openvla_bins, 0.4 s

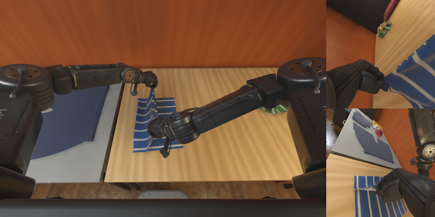R -27 111 543, -1 58 82, -78 -51 36, 0, tips 14 40 102, 18 50 106, 6 45 104, -11 42 102, -23 43 92. L -59 -118 722, 1 27 96, -94 34 -9, 0, tips 15 -39 102, 19 -49 106, 7 -43 104, -11 -40 102, -23 -42 92. Base. Head 0 54. Camera 1444, 0 -58 -82

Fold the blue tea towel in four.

154 138 149 128 135 135 0 128 128 128 128 128 128 128 128 128 128 128 128 128 128 128 148 137 147 132 127 126 0 128 128 128 128 128 128 128 128 128 128 128 128 128 128 128 128 128 128 128 128
